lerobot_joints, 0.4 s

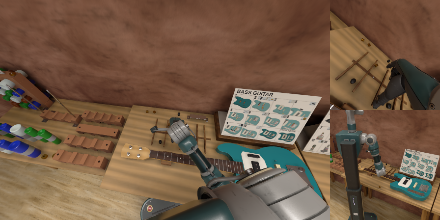R joints -7 16 -15 125 -10 -85 39, 424 -162 139, 0 0 -100, 94 -34 0, 72, tips 15 -12 123, 15 106 124, 6 43 74, -10 40 66, -21 39 60. Torso joints 857. Base. Head -17 53. Camera 126 -23 770, 58 -18 -80, -30 -96 0
{"j1.pos": -7.2, "j2.pos": 15.8, "j3.pos": -14.9, "j4.pos": 124.7, "j5.pos": -9.9, "j6.pos": -84.5, "j7.pos": 39.1, "grip.pos": 75, "thumb_x.pos": 15.0, "thumb_y.pos": -12.1, "thumb_z.pos": 123.0, "index_x.pos": 15.1, "index_y.pos": 105.6, "index_z.pos": 123.6, "middle_x.pos": 5.8, "middle_y.pos": 43.5, "middle_z.pos": 74.5, "ring_x.pos": -9.9, "ring_y.pos": 39.9, "ring_z.pos": 65.8, "little_x.pos": -21.5, "little_y.pos": 39.0, "little_z.pos": 59.5, "t1.pos": 856.9, "forward.pos": 0.0, "left.pos": 0.0, "turn_left.pos": 0.0, "pan.pos": -17.3, "tilt.pos": 52.8}

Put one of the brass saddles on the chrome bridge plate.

{"j1.pos": -7.4, "j2.pos": 15.9, "j3.pos": -14.7, "j4.pos": 124.9, "j5.pos": -9.7, "j6.pos": -84.3, "j7.pos": 39.1, "grip.pos": 75, "thumb_x.pos": 15.2, "thumb_y.pos": -11.8, "thumb_z.pos": 123.4, "index_x.pos": 15.5, "index_y.pos": 105.8, "index_z.pos": 123.9, "middle_x.pos": 5.8, "middle_y.pos": 43.5, "middle_z.pos": 74.4, "ring_x.pos": -9.9, "ring_y.pos": 39.8, "ring_z.pos": 65.7, "little_x.pos": -21.3, "little_y.pos": 39.1, "little_z.pos": 59.6, "t1.pos": 856.9, "forward.pos": 14.7, "left.pos": 25.8, "turn_left.pos": 4.4, "pan.pos": -17.4, "tilt.pos": 52.8}
